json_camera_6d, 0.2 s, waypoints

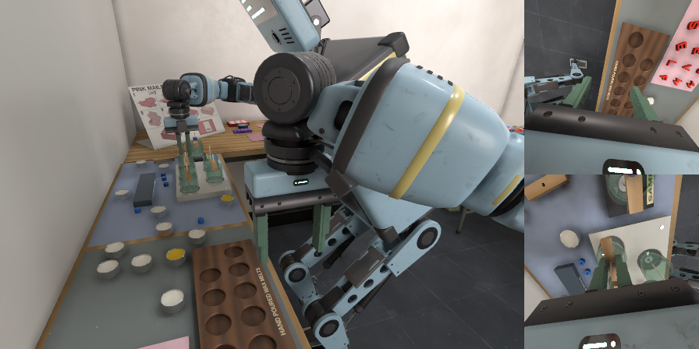R -276 -86 1034, 2 92 39, 96 -13 25, 15. L 39 97 391, 2 92 40, -96 12 -24, 70. Base. Camera 408, -2 -92 -40
{"right": {"position": [-0.276, -0.086, 1.034], "rotation": [-0.285, -0.371, 0.884, 0.958, -0.131, 0.254], "gripper": 0.015}, "left": {"position": [0.039, 0.097, 0.391], "rotation": [0.272, 0.377, -0.885, -0.962, 0.122, -0.243], "gripper": 0.070}, "base": [0.000, 0.000, 0.000]}

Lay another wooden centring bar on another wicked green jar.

{"right": {"position": [-0.276, -0.084, 1.035], "rotation": [-0.285, -0.371, 0.884, 0.958, -0.129, 0.254], "gripper": 0.007}, "left": {"position": [0.039, 0.097, 0.391], "rotation": [0.272, 0.377, -0.885, -0.962, 0.122, -0.243], "gripper": 0.070}, "base": [0.000, 0.000, 0.000]}
